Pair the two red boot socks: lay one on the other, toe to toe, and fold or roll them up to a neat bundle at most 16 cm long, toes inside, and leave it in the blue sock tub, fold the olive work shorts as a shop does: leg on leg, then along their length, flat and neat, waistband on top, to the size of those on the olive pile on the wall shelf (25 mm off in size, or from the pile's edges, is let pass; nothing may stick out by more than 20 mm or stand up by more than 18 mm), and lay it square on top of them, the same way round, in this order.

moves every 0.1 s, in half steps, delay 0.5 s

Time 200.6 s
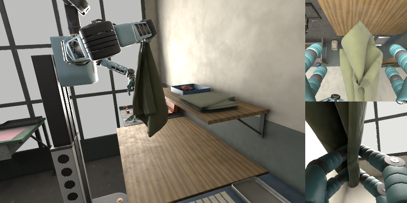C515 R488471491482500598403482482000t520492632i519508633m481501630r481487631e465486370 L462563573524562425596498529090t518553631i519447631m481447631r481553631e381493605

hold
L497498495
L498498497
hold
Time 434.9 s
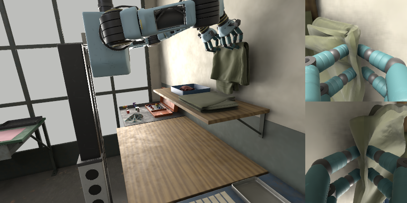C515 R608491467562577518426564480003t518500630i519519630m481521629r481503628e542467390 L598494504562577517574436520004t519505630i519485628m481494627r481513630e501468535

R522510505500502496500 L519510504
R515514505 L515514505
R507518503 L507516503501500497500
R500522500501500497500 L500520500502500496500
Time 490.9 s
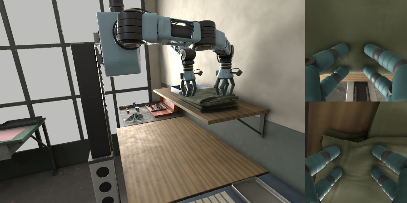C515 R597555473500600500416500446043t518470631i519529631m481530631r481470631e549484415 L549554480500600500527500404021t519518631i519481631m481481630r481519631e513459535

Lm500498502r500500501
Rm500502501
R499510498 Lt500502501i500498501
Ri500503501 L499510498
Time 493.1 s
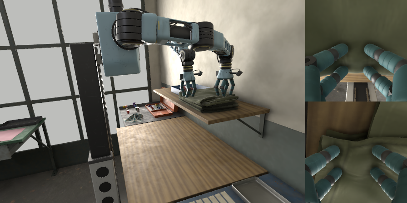C515 R597555473499600500416499446043t519470631i519530631m481530631r481470631e548484416 L548555480501600500527500404021t519518631i519481631m481480631r481519631e513460535

Lm500498501
hold
Lt500504501
R499502498r500498500 L499500498m500499501r500500501
R499488498t500500499 L499486498i500496501
R499472498501500497500 L499472498t500504501
R497460499i500504500m500504501 L497458499499500503500m500499500
R490454495r500501500 L494454502i500498501
R481458489i500499499m500499499 L490454507t500498499i500501500m500501499r500500499
R472468482t500504500i500491498m500491498r500508499 L487460513t500497499i500503499
R466478477t500509499i500483497m500484496r500514497 L481468522i500503499
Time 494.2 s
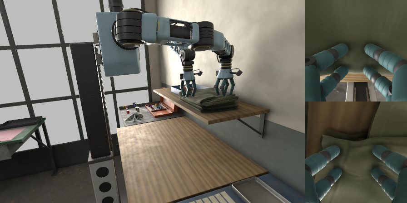C515 R597554473499600500416499446045t519470631i519531632m481531631r481469631e549484416 L549554480501600500527500404022t519520631i519481631m481480632r481519631e513460535

R463484472t500502500i500497499m500496499r500503499 L479474530
R460486471t500497501i500502501m500502501r500496501 L477478534t500499500
R460486471t500494501 L476478537
R458484472i500504501 L473480536
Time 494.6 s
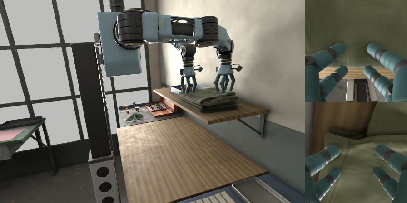C515 R597548472501600500416500446048t519470630i519534632m481534632r481469631e550480412 L548547481500600500527500404028t519522632i519478632m481480632r481519632e511456537

R457484471m500502500 L473478536
R457486471 L473478536
R459486470 L475478535
R460486471 L475478535
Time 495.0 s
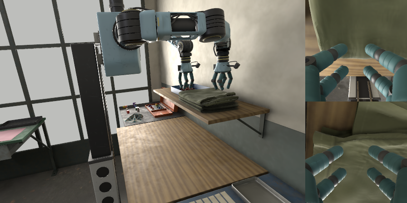C515 R592545468501600500416501446036t519474630i519526630m481526630r481476630e553477403 L546542485500600500527500404023t519520631i519480631m481481631r481519631e507453542

R460486471 L475480535e465488527
R460486471 L475478538
R466488477 L477482531
R477492484
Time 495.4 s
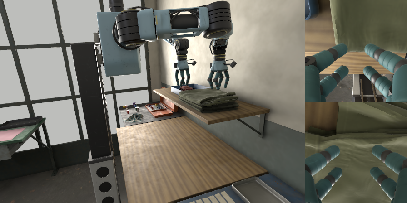C515 R585542464501600500416501446043t519470631i519530631m481529631r481471631e554474395 L542539491500600500527500404022t519519631i519481631m481481631r481519631e501452548

hold
hold
hold
hold
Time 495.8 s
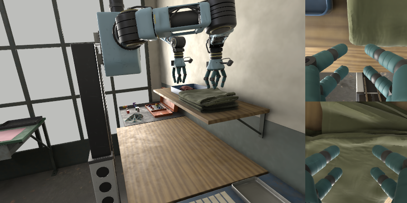C515 R579540459501600500416501446044t519470631i519530631m481530631r481471631e554472388 L538535497500600500527500404022t519519631i519481631m481481631r481519631e495450553

hold
hold
R486502493t500510500i500495500m500495500r500506500
R474506486
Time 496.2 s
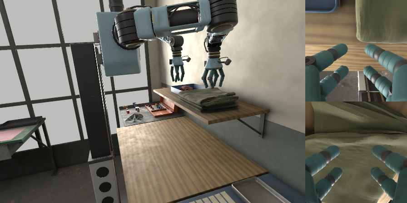C515 R576539458501600500416501446044t519470631i519530631m481530631r481471631e553471385 L536534500499600500527500404022t519519631i519481631m481481631r481519631e492449555

R465510480t500505500i500495500m500495500
R463512479t500503500i500495500m500495500r500506500
R461512477i500495500m500495500
R463512479t500501500i500498500m500499500r500502500
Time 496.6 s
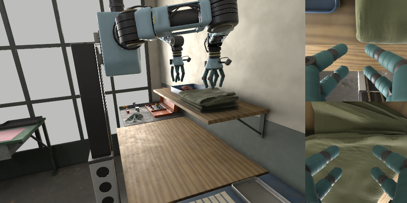C515 R576539458500600500416500446044t519470631i519530631m481530631r481471631e553471385 L536534500499600500527500404022t519519631i519481631m481481631r481519631e492449555

R463510479t500506498i500491498m500492498r500509497
R463510479t500501500i500499500m500499500r500501500
R460510478t500504499i500493498m500493498r500508498
R461512480t500498501i500501501m500501501r500497501
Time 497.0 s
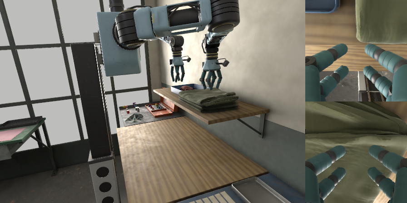C515 R572541455501600500416501446031t519478631i519525631m481525631r481477631e553472382 L536534500499600500527500404022t519519631i519481631m481481631r481519631e492449555

R463512479
R466516481
R476524485
R486532490i500501500
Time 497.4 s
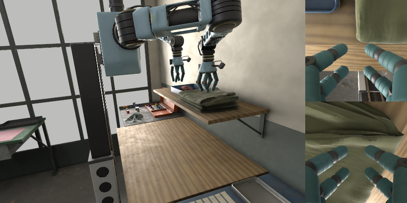C515 R566543452501600500416501446020t519482630i519519630m481519630r481483630e552472378 L536534500499600500527500404022t519519631i519481631m481481631r481519631e492449555

R494538494e501510502
R495538496
R496528498
hold
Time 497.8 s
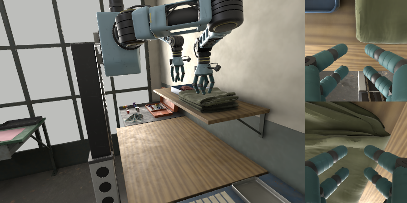C515 R561545449501600500416501446022t519481631i519519631m481520631r481481631e552473374 L536534500499600500527500404022t519519631i519481631m481481631r481519631e492449555

hold
hold
hold
hold
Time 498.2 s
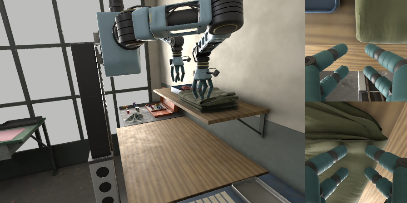C515 R559551447500600500416500446023t519480631i519520631m481520631r481480631e552474374 L536534500499600500527500404022t519519631i519481631m481481631r481519631e492449555

hold
R500500500
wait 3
R497500499
R497504499
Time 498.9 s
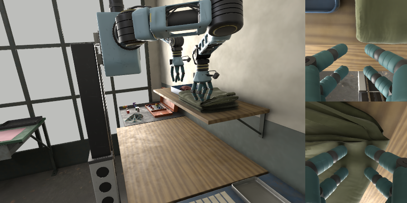C515 R559552447500600500416500446023t519480631i519520631m481520631r481480631e552475374 L536534500499600500527500404022t519519631i519481631m481481631r481519631e492449555

R497506499
R497508499
R499508498
R499510498
R499510498
R497510499t500499500
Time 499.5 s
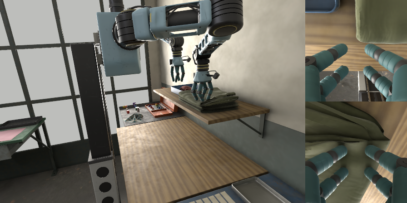C515 R559553447500600500416500446023t519480631i519520631m481520631r481480631e552475374 L536534500499600500527500404022t519519631i519481631m481481631r481519631e492449555

hold
R497508499
hold
R499508498
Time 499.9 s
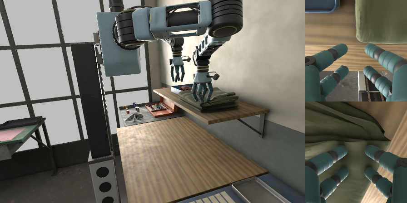C515 R559554447500600500416500446023t519480631i519520631m481520631r481480631e552476375 L536534500499600500527500404022t519519631i519481631m481481631r481519631e492449555

Rt500498501
R497510499
Rr500498501
R497508499i500501500
Rt500497501m500502500
hold
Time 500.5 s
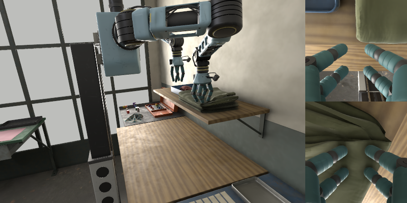C515 R559555447501600500416501446023t519481631i519520631m481519631r481481631e552476375 L536534500499600500527500404022t519519631i519481631m481481631r481519631e492449555

R497510499
Rm500502501
hold
R499508498
Rt500496502m500502501
Rr500497502
R497510499
Rt500496501
Rr500497501
R499510498t500496501i500500501
Rm500503501
R499508498
hold
Rt500495501
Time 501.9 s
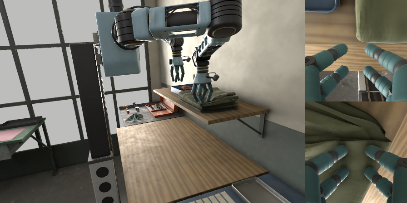C515 R559555447501600500416501446024t519480631i519520631m481520631r481480631e552476375 L536534500499600500527500404022t519519631i519481631m481481631r481519631e492449555

hold
Rr500496501
Ri500501500
Ri500501499
hold
R500500500500500500500
R500492500m500503500
R500482500499500503500t500497500
R499470498t500498500m500502500r500497500
R497458499m500501500
R495452496t500502499i500499500m500497499r500504499
R495450492t500507498i500492498m500490497r500512497
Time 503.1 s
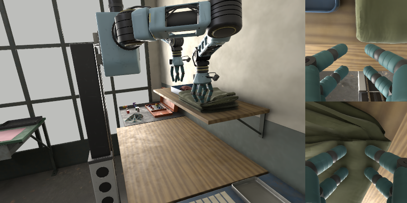C515 R559554447501600500416501446025t519479631i519520631m481520631r481480631e552476375 L536534500499600500527500404022t519519631i519481631m481481631r481519631e492449555

R496454483t500512496i500485495m500483494r500519494
R496456476t500513495i500482493m500481493r500520492
R496460472t500497502i500505502m500505502r500494502
R497460469t500493503i500511504
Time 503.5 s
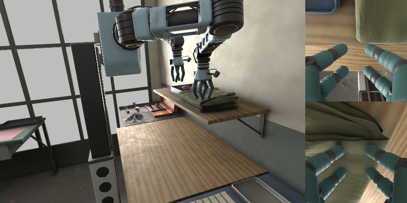C515 R559550447500600500416500446027t519477632i519520631m481522631r481477632e552475374 L537534500499600500527500404022t519519631i519481631m481481631r481519631e492449555

R495462467
R495460467
R494468476r500497500
hold
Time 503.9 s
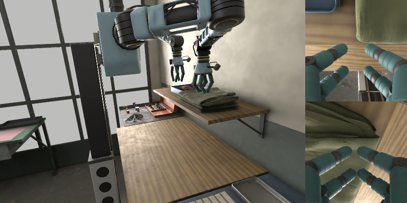C515 R559542445500600500416500446002t519489627i519507626m481507626r481494626e551472371 L536534500499600500527500404022t519519631i519481631m481481631r481519631e492449555

hold
hold
hold
hold
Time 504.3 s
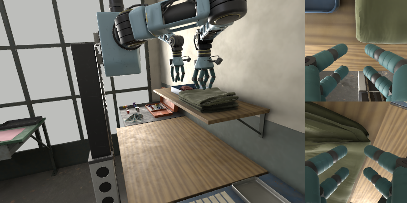C515 R559536440500600500416500446022t519480631i519519631m481519631r481481631e548469365 L536534500499600500527500404022t519519631i519481631m481481631r481519631e492449555

hold
R501502502500488500500t500505500i500495500m500495500r500504500
R504506502500474500500
R506508506500464500500t500505500m500495500r500504500
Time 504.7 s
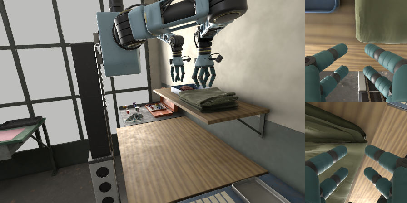C515 R558534438500600500416500446023t519480631i519520631m481520631r481480631e548468363 L536534500499600500527500404022t519519631i519481631m481481631r481519631e492449555

R506510506500458500500t500504500i500495500m500495500r500504500
R506510506500458500500t500503500r500504500
R506510506500458500500t500503499i500496499m500496499r500504499
R506510506500458500500t500509497i500487495m500487495r500513495e505502511
R506510506500458500500t500502499i500496499m500496499r500503499e504496509
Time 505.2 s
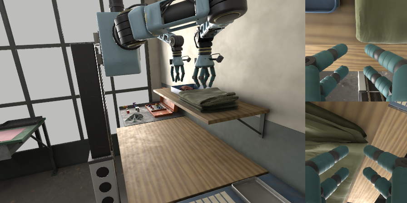C515 R559534439500600500419500442017t519484631i519517631m481517631r481482631e548469364 L536534500499600500527500404022t519519631i519481631m481481631r481519631e492449555

R508508505500458500500t500505498i500491497m500491497r500508497e504498509
R508508505500458500500t500496501i500506502m500506502r500496502
R506508506502458499500t500497502r500496502
R506510506502458499500i500506502m500506502
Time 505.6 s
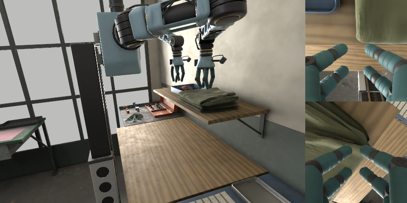C515 R560536440499600500434499425009t519488631i519512631m481512631r481486631e548470365 L536534500499600500527500404022t519519631i519481631m481481631r481519631e492449555

R507510507502458499500t500498501
R507510507500458500500
R506510506500458500500
R506508506500460500500
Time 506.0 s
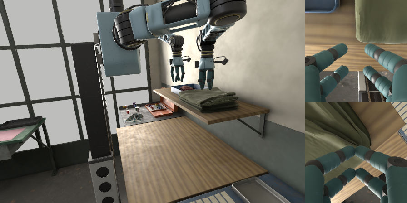C515 R562538441499600499454499411000t519492629i519506629m481506629r481492629e549469367 L536534500499600500527500404022t519519631i519481631m481481631r481519631e492449555

R508508505502460499500
R506508506502460499500
R506510506500458500500
R506510506499458498500
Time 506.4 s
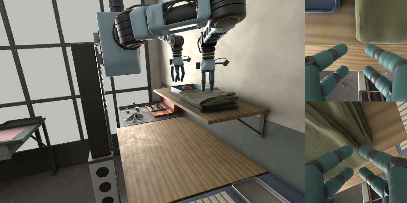C515 R563540442499600500477500403007t519488631i519512631m481512631r481488631e550471368 L536534500499600500527500404022t519519631i519481631m481481631r481519631e492449555

R508510505499458498500
R506510506500458500500
R506508506500458500500
R506508506500458500500
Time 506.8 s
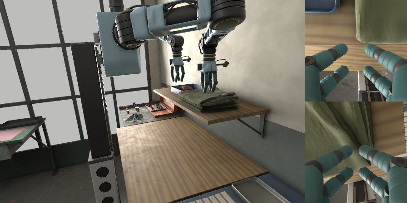C515 R565541443499600500500500400008t519488631i519512631m481512631r481488631e550472369 L536534500499600500527500404022t519519631i519481631m481481631r481519631e492449555

R508508505502458499500
R506514506502460499500
R505532504502470499500
R501550502500482500500e503514512
